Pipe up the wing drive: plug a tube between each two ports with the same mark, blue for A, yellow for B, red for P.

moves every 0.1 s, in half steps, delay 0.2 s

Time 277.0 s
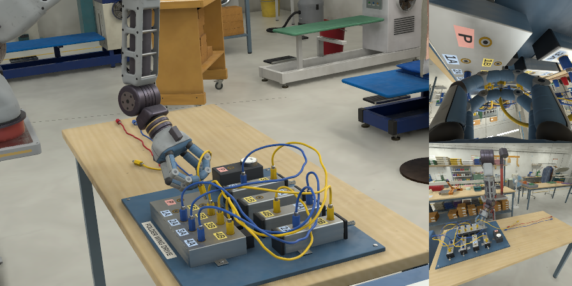C518 R483646609550572451575492565000t518496631i518505632m482507631r482493631e452506640

hold
hold
hold
hold
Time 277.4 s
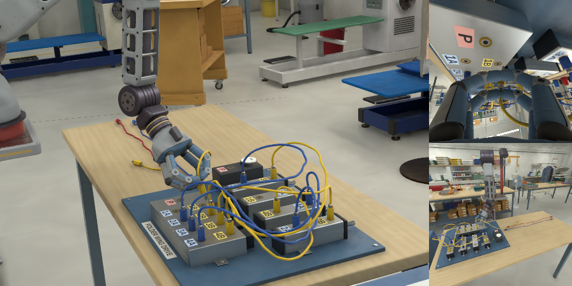C518 R483646609550572451575492565000t518496631i518505632m482507631r482493631e452506640

hold
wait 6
R491506492
R482512486
R487514485
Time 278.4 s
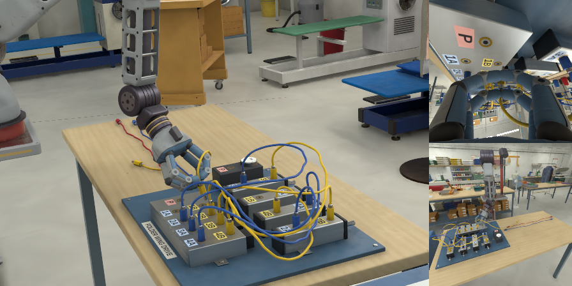C518 R483646609550572451575492565000t518496631i518505632m482507631r482493631e452506640

R496512491
R502512498
R500510502
R500506502
